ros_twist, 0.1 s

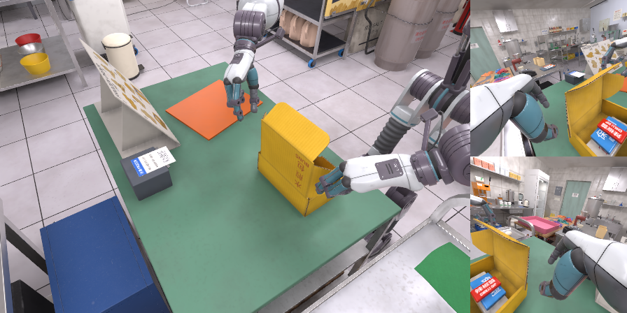R 686 -182 194, 5 44 -89, 91 35 22, 29, tips 21 24 153, 22 92 155, 9 54 93. L 670 158 195, 9 -42 -90, -94 27 -22, 29, tips 21 -24 153, 22 -92 154, 8 -54 93. Base. Camera 1068 398 731, -35 -60 -72, -86 52 -1

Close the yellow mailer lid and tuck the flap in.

right_twist: {linear: {x: 0.000, y: 0.000, z: 0.000}, angular: {x: 0.00, y: 0.00, z: 0.00}}
right_gripper: {position: 0.029}
right_thumb: {thumb_x: 0.000, thumb_y: 0.000, thumb_z: 0.000}
right_index: {index_x: 0.000, index_y: 0.000, index_z: 0.000}
right_middle: {middle_x: 0.000, middle_y: 0.000, middle_z: 0.000}
left_twist: {linear: {x: 0.000, y: 0.000, z: 0.000}, angular: {x: 0.00, y: 0.00, z: 0.00}}
left_gripper: {position: 0.028}
left_thumb: {thumb_x: 0.000, thumb_y: 0.000, thumb_z: 0.000}
left_index: {index_x: 0.000, index_y: 0.000, index_z: 0.000}
left_middle: {middle_x: 0.000, middle_y: 0.000, middle_z: 0.000}
cmd_vel: {linear: {x: 0.000, y: 0.000}, angular: {z: 0.00}}
